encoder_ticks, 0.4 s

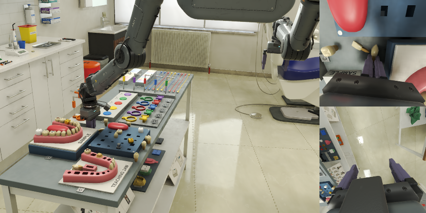R joints 32 -2 -3 69 2 -101 2, 605 -213 305, 0 0 -100, 0 -100 0, 94. L joints 6 15 57 44 -7 -60 27, 243 611 9, 0 0 -100, -98 19 0, 8. Torso joints 785. Base. Camera -1032 -28 690, 91 22 -37, 24 -97 3
2411,2029,2008,2837,2071,895,2069,94,2112,2219,2694,2549,1969,1371,2358,8,785,0,0,2048

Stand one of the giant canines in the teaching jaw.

2411,2029,2009,2837,2071,895,2069,94,2083,2178,2705,2668,1951,1302,2360,6,785,0,0,2048
